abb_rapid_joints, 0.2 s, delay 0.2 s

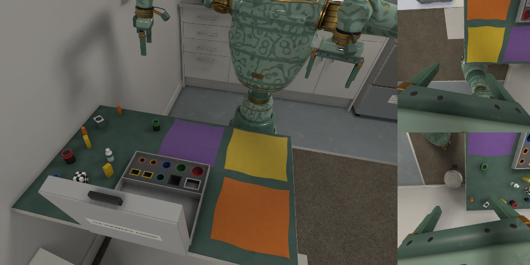R joints 134 72 -120 106 -121 117 -123, 422 -421 348, 3 -8 -100, 90 43 -1, 110. L joints 113 58 -87 112 153 -130 103, 410 275 388, 0 0 -100, 0 -100 0, 110. Torso joints 383. Base. Camera 1211 223 798, -65 -32 -69, -46 89 1
T_ROB_R: MoveAbsJ [134.0,71.7,-119.9,105.9,-120.9,116.7,-123.4], vmax, fine, tool0;
T_ROB_R: g_MoveTo 110.0;
T_ROB_L: MoveAbsJ [112.6,58.1,-86.6,112.3,152.8,-130.0,103.4], vmax, fine, tool0;
T_ROB_L: g_MoveTo 110.0;
Set_torso [382.9];
Set_base [0.0,0.0,0.0];

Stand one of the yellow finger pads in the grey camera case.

T_ROB_R: MoveAbsJ [134.1,71.7,-119.8,106.2,-121.0,116.7,-123.2], vmax, fine, tool0;
T_ROB_L: MoveAbsJ [112.6,58.3,-86.5,112.4,152.9,-130.0,103.3], vmax, fine, tool0;
Set_base [38.3,-87.2,8.5];
